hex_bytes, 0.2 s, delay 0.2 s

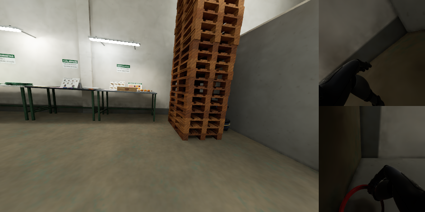R 1694 835 3372, 64 51 57, -46 -34 82, 0, tips 13 39 124, 16 53 126, 4 52 124, -12 47 121, -28 49 109. L 1266 805 3354, -4 90 44, 8 44 -89, 96, tips 15 12 123, 21 -106 124, 4 -106 125, -13 -107 122, -28 -104 102. Base. Camera 939, 1 17 99, 100 -6 0

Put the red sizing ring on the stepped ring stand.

7F48467E1800800800FFF800800800800800800800800800800800800800800800800800800800800800000800800800800800800800800800800800800800800800800800800
